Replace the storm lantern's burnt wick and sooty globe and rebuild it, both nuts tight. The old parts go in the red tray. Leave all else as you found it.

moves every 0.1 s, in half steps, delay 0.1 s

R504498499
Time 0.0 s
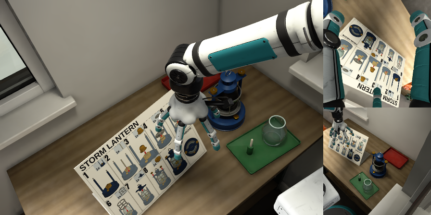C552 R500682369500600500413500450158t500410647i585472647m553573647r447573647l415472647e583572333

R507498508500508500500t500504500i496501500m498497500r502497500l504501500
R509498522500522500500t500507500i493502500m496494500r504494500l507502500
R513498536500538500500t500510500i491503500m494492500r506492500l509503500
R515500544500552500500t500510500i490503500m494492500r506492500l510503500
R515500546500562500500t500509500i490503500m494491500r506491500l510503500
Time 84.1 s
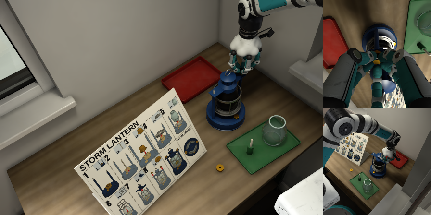C552 R550709450495600496461494408014t500485647i514498646m509512646r491513647l485496647e586589375

R502514499506402505500i509490506
R501514498503438503500l501499499
R499514498501476502500i510489506
Ri511488506
Rt500500499
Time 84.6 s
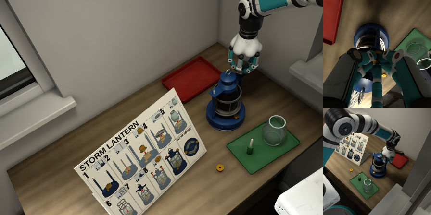C552 R550709450495600496516497401014t500485647i513498645m508512646r491513647l485495647e586589375

R500512500498506501500i511487506
R502502499498542501500i511487507
R502490499496580499500l501501499
R502488499495598497500i510489506l500501500
R502490499494602495500i496505497
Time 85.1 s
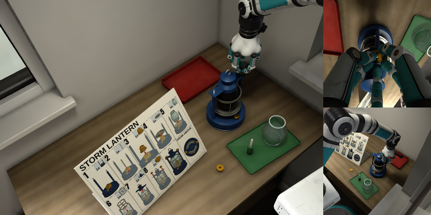C552 R550708450494600496475495403014t500485646i522486652m508512646r491513647l486495646e586588375

R503496495493604496500i492509495
R501500498495604497500i492509495
R502502499494602495500i495505497
R502500499494602495500
R502500499494604495500
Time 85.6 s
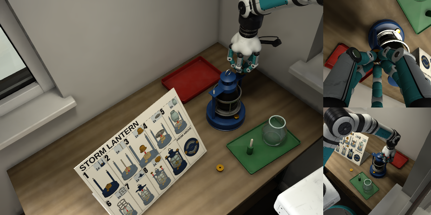C552 R550707450495600496406494466014t500485646i515495647m508512646r491513647l486496647e586588374

R501500498495604497500
R501500498495602497500
R504498499493602496500
R502498499493604496500
R502498499494604495500
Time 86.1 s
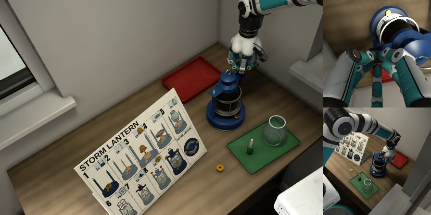C552 R550707450495600496419498559014t500485646i514495647m508512646r491513647l486496647e586588374

R502498499494602495500
R504498499495602497500
R504500499495604497500
R501500498494604495500
R501498498494602495500
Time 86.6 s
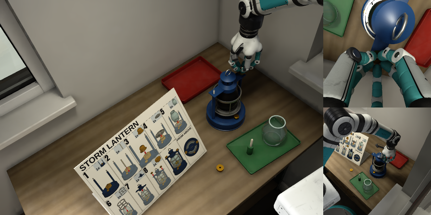C552 R550708450494600496504504600014t500485646i514495647m508512646r491513647l486496647e587588374

R502498499494602495500
R502498499495604497500
R502498499495604497500
R504498499493604496500
R502498499493602496500
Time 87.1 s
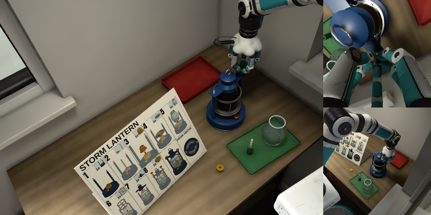C552 R550707450494600496585507552014t500485646i514495647m508512646r491513647l486496647e586588374

R501500498494602495500
R501500498494604495500
R501502498494604495500
R504506499498564499500
R504512499502482501500
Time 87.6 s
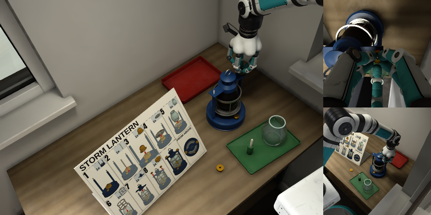C552 R550708450494600495592503462014t500485646i514495647m508512646r491513647l486496647e586588375

R502516499505420503500
R499514498506398505500m502501501
R499514496506394505500i503498502m504502502
R501512496506394505500m505502503
R499512496504394505500i504498503m506502504
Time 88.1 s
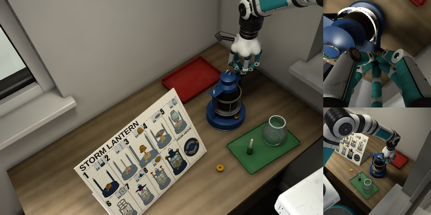C552 R550709450494600497594506535012t500485646i512497645m505511644r490512647l486496647e586589375

R499512498504394505500t500500501i504497503m507503504r501501500
R499512498506394505500i505496504
R499512498506394505500m509504505r502501500
R499512496506394505500i506496504
R499512496505394503500m509505505
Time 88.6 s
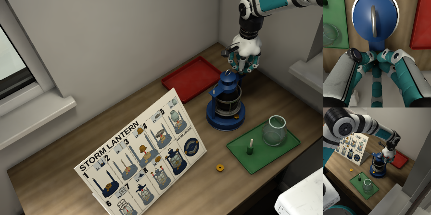C552 R550709450494600497523505597011t500485647i512497646m506510645r491512647l486495646e586589375

R499512496505394503500i507496504m510506505
R501512496503394503500r500499500
R501512496504394505500m510507505l499500501
R501512496506394505500i507496504
R501512496505394503500i508496504m509507505
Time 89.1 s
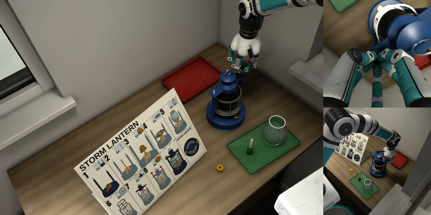C552 R550709450494600496433499574013t500485647i513496646m509511646r491512647l486495646e586589375

R501514496505394503500m504504503
R501514496506394505500i508494504m495498498l498501501
R503514495506394505500t500499500m493496497l498502501
R503514497506394505500t500499500m494496497
R501514498506394505500t500499500i509493504m497498498
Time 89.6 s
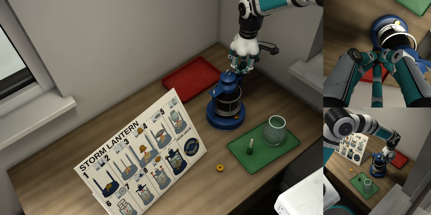C552 R550709450494600496401494486015t500486647i513497646m511514648r491512647l486494647e586589375

R501512498506394505500t500499500l498503501
R501512498507394504500i509492505
R503512497507394504500i509492505l498502500
R503512497506394505500
R502512499506394505500i509492506
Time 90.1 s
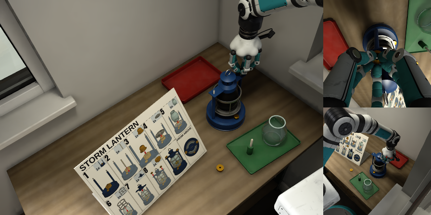C552 R550709450495600496457494410014t500485646i514497645m509512647r491512647l484497647e586589375

R502512499506396505500i510491506l501499500
R502512499504428505500
R502512499501470504500
Ri511490507l501499500
Ri511489507
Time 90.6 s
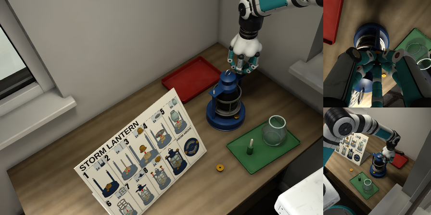C552 R550709450495600496516497401014t500485646i513497645m509512647r491512647l485496647e586589375

R500512500500502500500i512489507
R500502500498534499500
R500490500495574497500i513488507
R502488499495596497500i512490506
R504490499495602497500i498503499
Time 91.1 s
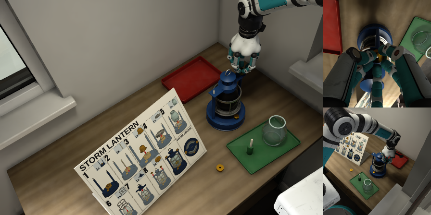C552 R550708450495600496479495402014t500485646i523487651m509512647r491512647l485495647e586588375

R503496497495604497500i492508496
R501500498494604495500i490509495
R501502498493602496500
R502500499493602496500
R502498499494604495500
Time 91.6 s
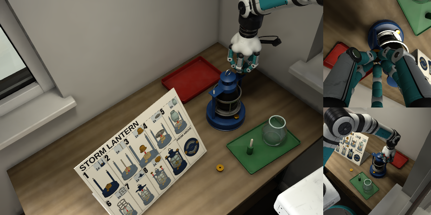C552 R550707450494600495407493463014t500485647i515495647m509512647r491512647l485495647e586588374

R502498499494604495500
R501500498495602497500
R502500499495602497500
R502498499494604495500
R502498499494604495500
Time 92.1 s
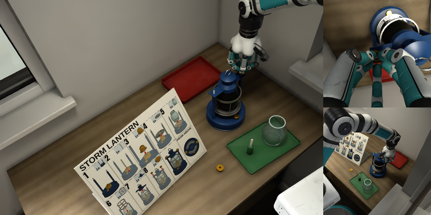C552 R550707450494600496417497556014t500485647i514495647m509512647r491512647l485495647e587588374

R502498499494602495500
R504498499493602496500
R504498499493604498500
R503500497495604497500
R501500498494602495500
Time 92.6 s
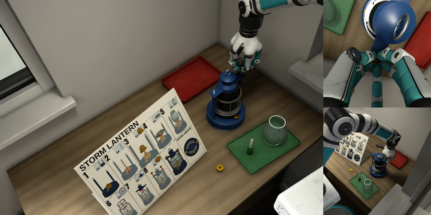C552 R550707450494600496500504600014t500485647i514495647m509512647r491512647l485495647e587588374

R500498500494602495500
R502498499494604495500
R503498497494604495500
R503498497494602495500
R502498499495602497500
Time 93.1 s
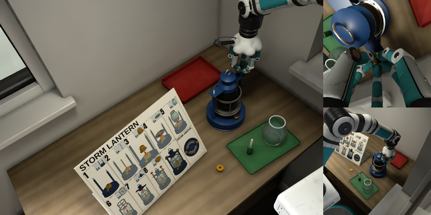C552 R550707450495600496583507556014t500485647i514495647m509512647r491512647l485495647e586588374

R502498499495604497500
R502500499494604495500
R502502499494602495500
R502506499495576497500
R501512498500500500500
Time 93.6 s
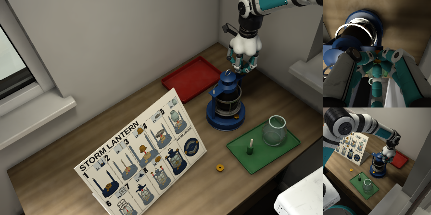C552 R550708450495600496594504465014t500485647i514495647m509512647r491512647l485495647e586588374

R501514498505430503500
R501516498506400505500
R501516498506394505500m502500501r500502500
R501514498504394505500i502499501r500503501
R499514498504394505500m504500502
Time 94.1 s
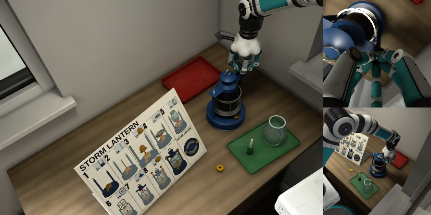C552 R550709450495600497595506531011t500485646i512496646m506512645r491509645l486495647e586589375

R499514498506394505500i503499501r500505502
R501512496506394505500i504499502m505501503
R501512496504394505500i504498502m506502503r500506503
R501512498504394505500r500507503
R501512498506394505500m507503504r499507504
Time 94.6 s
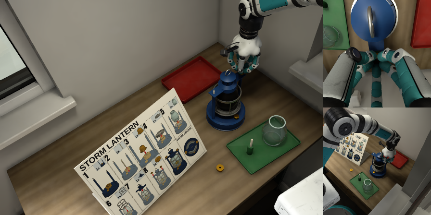C552 R550709450494600496527505596010t500485646i514496646m506510645r492509645l486495647e586589375

R499512496506394505500i503498502r499508504l499501500
R499512496505394503500m507504504
R501512496505394503500i501499501r498509504l499501500
R501512496504394505500i499501499m506505503
R501512496504394505500i498501499r497509505
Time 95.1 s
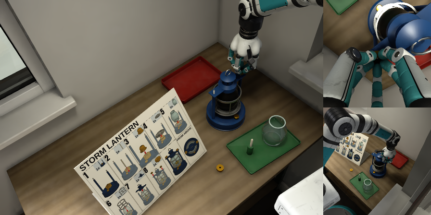C552 R550709450494600497436499577011t500485646i516494648m508510646r493510645l487496646e586588375

R501512496505394503500m506505503r496509505l498500500
R501512496505394503500
R500512494503392503500m505505503r495510505l499500500
R501512496505394503500
R501512496506394505500t500501500r495510505l501499500
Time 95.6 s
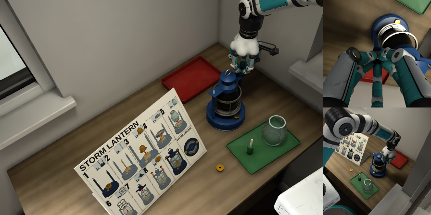C552 R550709450494600496401494489013t500485646i515495647m510512647r493511646l485496646e586589375

R500512494506394505500r495510505
R501512496505394503500i499500499r499500500
R501512498505394503500r502494497l501500500
R501512498506394505500i498500499r503493496
R503512497507394504500
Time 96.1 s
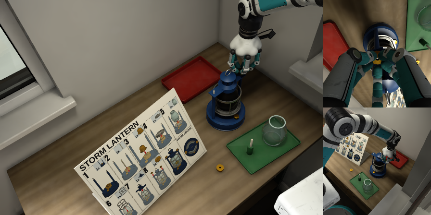C552 R550709450494600495453493412016t500485647i516496647m509512646r490516648l485495646e586589375

R503512497507394504500t500500501
R501512498506420505500r500499500
R501512498502462501500t500499500r500499500
Rt500499500i497499500l501501501
hold
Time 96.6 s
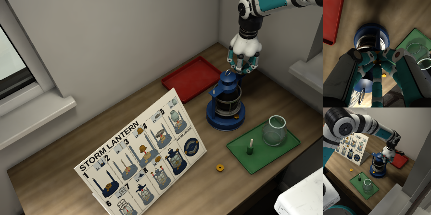C552 R550709450495600496516497401014t500486647i515496647m509513646r491513647l486495646e586589375

Ri497500499
R501504498498526501500t500499500i497500499m505503504
R503492497496568499500
R503484497495594497500m502501502l500500499
R501486498494602495500m496497497l499499499
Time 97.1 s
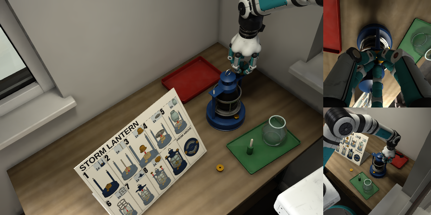C552 R550708450494600496483495402018t500484647i513495646m514516650r491512647l487496647e586589375

R501496498494602495500t500501500i501500500
R502502499494602495500i502500500
R502502499494604495500m498499499
R501500498495604497500
R503500497495602497500
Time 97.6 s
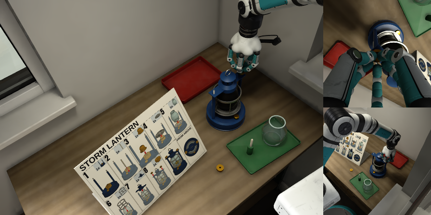C552 R550707450495600496409493459014t500485647i514495646m509513647r491512647l486495646e586588374

R504498499493602496500
R502498499493604496500
R502498499494604495500
R502500499494602495500
R502498499494602495500
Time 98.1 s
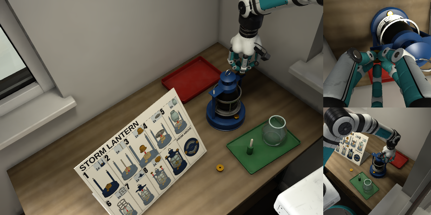C552 R550707450495600496415498553014t500485647i514495646m509512647r491512647l486495646e587588374

R502498499494604495500
R501498498495604497500
R501500498495602497500
R504498499494602495500
R502498499493604496500
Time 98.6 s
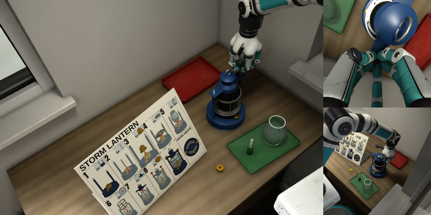C552 R550707450495600496496504600014t500485647i514495646m509512647r491512647l486495646e586588374

R502498499495604497500
R504500499494604495500
R503498497494602495500
R502498499494602495500
R502498499495604497500
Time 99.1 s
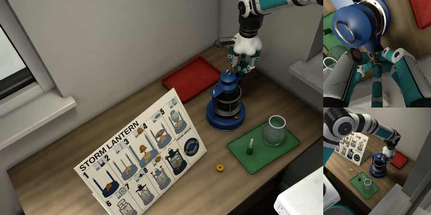C552 R550707450495600496580507559014t500485647i514495646m509512647r491512647l486495646e586588374

R502498499495604497500
R501500498494602495500
R501502498494602495500
R501504498495590497500
R504510499498518501500
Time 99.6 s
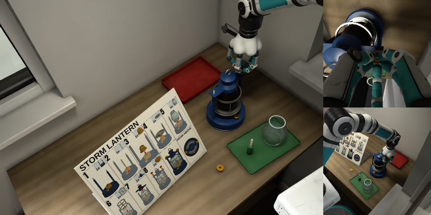C552 R550708450495600496594504467014t500485647i514495646m509512647r491512647l486495646e586588374

R502516499503438503500
R501514498506402505500i501500501
R501512498506396505500
R499510498506394505500i504498503m503499501
R499510496506394505500i505497504
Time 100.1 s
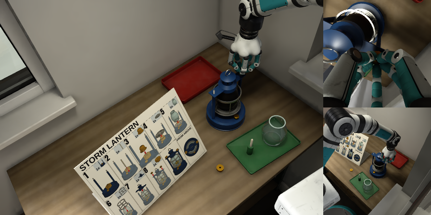C552 R550709450494600496596507527013t500485647i511497644m506513646r491512646l485495646e586589375

R499510496506394505500m504499501l501501500
R499510496506394505500i506496504m504499501
R501510496506394505500i507496504m505499501
R501512496505394503500m504499501
R499512496505394503500i507495504l500501501
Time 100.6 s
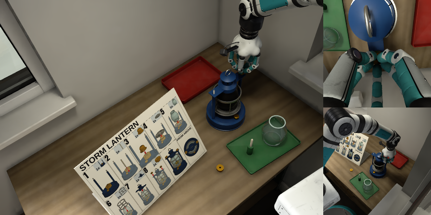C552 R550709450494600497531505595014t500485647i512497645m509512647r491512646l486495646e586589375

R499512496504394505500i507495504
R501512496504394505500i508495504
R501512496506394505500t500499500i508495504m501499500l499501501
R498512494506394505500
R500512494505394503500i507494504m499500499
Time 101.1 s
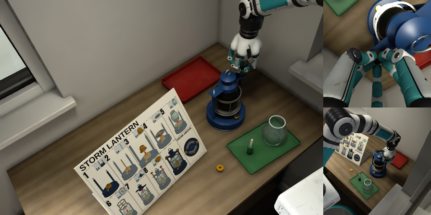C552 R550709451494600496438499579014t500485646i513497646m511512647r491512646l487495646e586589375

R500512494505394503500m498500499l498502501
R500512494506394505500i508493504
R503512495506394505500i508493505l497502501
R503512495506394505500m499500500
R503512495506394505500i509493505
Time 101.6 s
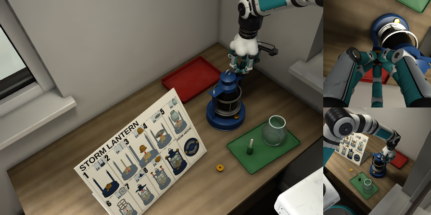C552 R550709450494600496400494493014t500485646i513497646m509512646r491512646l486495646e586589375

R503512497506402505500l498501501
R504514499503438503500i509492505
R504514499502476501500i510492506l499500501
hold
R501512498500498500500i509491505
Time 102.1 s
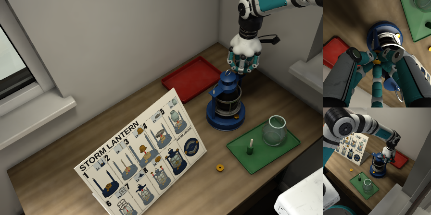C552 R550709450494600496420493440014t500485646i514497646m509512646r491512646l484497647e586589375

Ri509491505l501499500
Ri509491506
R504510499500506500500l501499500
R504498499498542499500
R504486499495582497500i510491505l502499499
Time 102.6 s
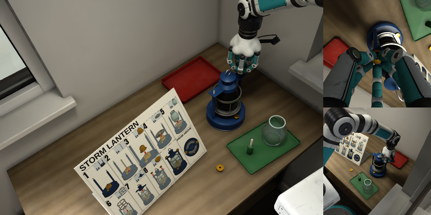C552 R550708450495600496417493445014t500485646i514495647m509512646r491512646l484496648e586589375

R506488498495600497500i505496502l501499499
R503492497495604497500i495505497
R503500497494604495500i493507496
R502502499494604495500i494506496
R502504499494604495500
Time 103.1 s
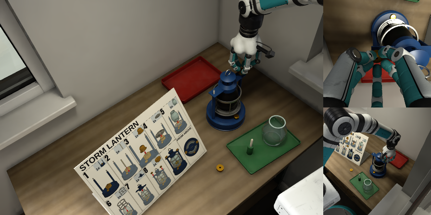C552 R550707450495600496407497536014t500485647i517493648m509512646r491512646l486495647e587588374

R502506499495590497500i498501499
R502512499500516500500
R502516499503438503500
R501514498506402505500l499501501
R501512498506396505500l496501502
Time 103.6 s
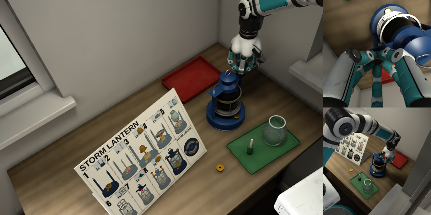C552 R550709450494600496413497550014t500485647i515495647m509512647r491512646l489495644e586589375

R501512498506394505500l495501503
R501512498506392505500l494501504
R501512498506392505500t500501500i499499500l493501504
R501512498505400503500r502501500l492501505
R499512498502438501500i499498500r502500500l491501505
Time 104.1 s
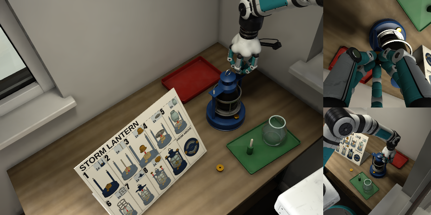C552 R550709450494600496410493456014t500485647i515497646m509512647r490512647l490495644e586589375

R499512498501476502500l490501505
Ri499497500
Rl489501506
R501510496t500498500i501496500m501501500r500500499l486500506
R501498496501500498500t500494500i505495500m503504500r497504499l481499506
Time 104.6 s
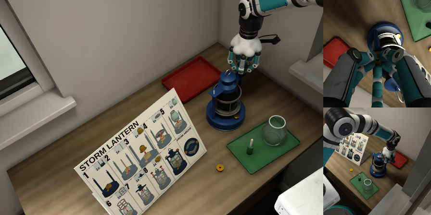C552 R550709450494600496420493441014t500485647i514496646m509512647r491513647l490495645e586589375

R499488496505500494500t500491500i510494500m505507500r495507499l476497505
R499486498506498492500i509497500m505507500r495507500l482496502
R501490498504498493500i505500501m503504500r496504501l499497498
R501500498l507499497
R504510499
